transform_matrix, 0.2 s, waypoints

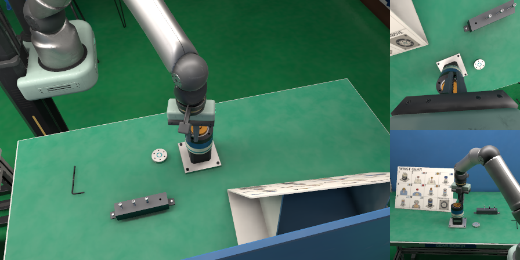R 389 -468 145, 0 0 -100, -96 29 0, 7. Camera 291 -962 827, 13 60 -79, 97 -23 -2
matrix: -0.286 -0.958 0.001 0.389 -0.958 0.286 -0.002 -0.468 0.001 -0.001 -1.000 0.145; gripper: 0.007

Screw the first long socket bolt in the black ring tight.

matrix: -0.931 -0.364 -0.001 0.384 -0.364 0.931 -0.003 -0.463 0.002 -0.003 -1.000 0.145; gripper: 0.000
